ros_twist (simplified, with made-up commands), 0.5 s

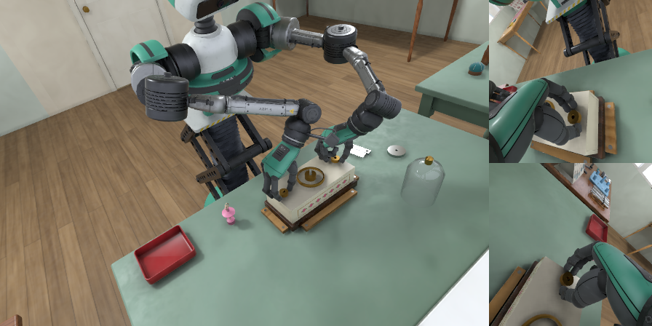R 518 -103 92, 0 0 -100, -1 -100 0, 27, tips 15 26 125, 24 68 125, 6 67 125, -10 41 66, -21 39 59. L 518 91 92, 0 0 -100, 86 51 0, 27, tips 15 -26 124, 24 -67 125, 7 -68 126, -10 -40 66, -21 -39 60. Base. Camera 966 -426 674, -68 35 -64, 56 81 -16

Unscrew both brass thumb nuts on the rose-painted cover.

right_twist: {linear: {x: 0.001, y: -0.001, z: -0.001}, angular: {x: 0.00, y: 0.01, z: 0.06}}
right_gripper: {position: 0.015}
right_thumb: {thumb_x: 0.000, thumb_y: 0.004, thumb_z: -0.001}
right_index: {index_x: 0.000, index_y: -0.018, index_z: 0.000}
right_middle: {middle_x: 0.000, middle_y: -0.016, middle_z: 0.000}
right_ring: {ring_x: 0.000, ring_y: 0.000, ring_z: 0.000}
right_little: {little_x: 0.000, little_y: 0.000, little_z: 0.000}
left_twist: {linear: {x: 0.001, y: 0.000, z: -0.001}, angular: {x: 0.00, y: 0.00, z: 0.07}}
left_gripper: {position: 0.018}
left_thumb: {thumb_x: 0.001, thumb_y: 0.003, thumb_z: 0.000}
left_index: {index_x: 0.000, index_y: 0.018, index_z: 0.000}
left_middle: {middle_x: 0.000, middle_y: 0.020, middle_z: 0.000}
left_ring: {ring_x: 0.000, ring_y: 0.000, ring_z: 0.000}
left_little: {little_x: 0.000, little_y: 0.000, little_z: 0.000}
cmd_vel: {linear: {x: 0.000, y: 0.000}, angular: {z: 0.000}}
